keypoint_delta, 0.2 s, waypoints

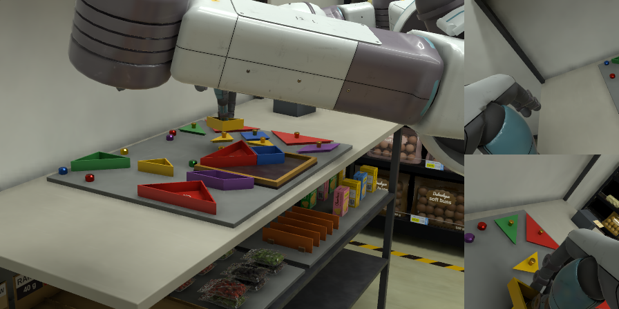R -11 437 1757, -1 100 2, 14 -2 99, 0, tips 22 48 152, 34 66 154, 10 67 154. L -124 223 1169, 1 100 0, 99 -1 -17, 119, tips 22 14 152, 30 -130 154, 6 -130 154. Camera 549, 1 30 96, 100 -2 0

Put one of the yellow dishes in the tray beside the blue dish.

R541505491501500501508499499t501510497i499494498m499495497 L501500500499501500499499500
